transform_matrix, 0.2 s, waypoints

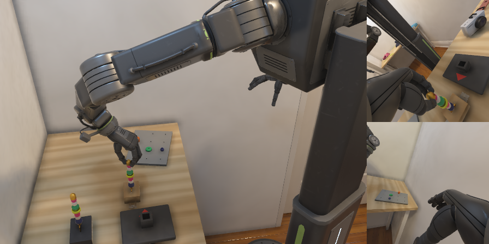R 280 -142 206, 19 47 -86, 91 25 34, 81, tips 13 -10 103, 18 89 104, 3 90 105, -11 90 102, -24 88 86. L 337 380 142, 1 -1 -100, 75 66 0, 9, tips 13 -29 104, 20 -52 105, 6 -50 105, -8 -35 48, -18 -34 43. Base. Camera -451 785 882, 65 -51 -57, -62 -78 -1
right matrix: -0.378 0.906 0.192 0.280 0.844 0.251 0.474 -0.142 0.381 0.341 -0.859 0.206; gripper: 0.081; thumb: 0.013 -0.010 0.103; index: 0.018 0.089 0.104; middle: 0.003 0.090 0.105; ring: -0.011 0.090 0.102; little: -0.024 0.088 0.086
left matrix: -0.662 0.750 0.009 0.337 0.750 0.662 -0.011 0.380 -0.014 -0.001 -1.000 0.142; gripper: 0.009; thumb: 0.013 -0.029 0.104; index: 0.020 -0.052 0.105; middle: 0.006 -0.050 0.105; ring: -0.008 -0.035 0.048; little: -0.018 -0.034 0.043
base: 0.000 0.000 0.000

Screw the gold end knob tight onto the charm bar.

right matrix: -0.377 0.906 0.191 0.280 0.843 0.251 0.475 -0.142 0.382 0.340 -0.859 0.206
left matrix: -0.034 0.999 -0.001 0.339 0.999 0.034 -0.003 0.379 -0.003 -0.001 -1.000 0.143; gripper: 0.000; thumb: 0.013 -0.034 0.103; index: 0.019 -0.048 0.104; middle: 0.006 -0.049 0.104; ring: -0.008 -0.034 0.048; little: -0.018 -0.034 0.044
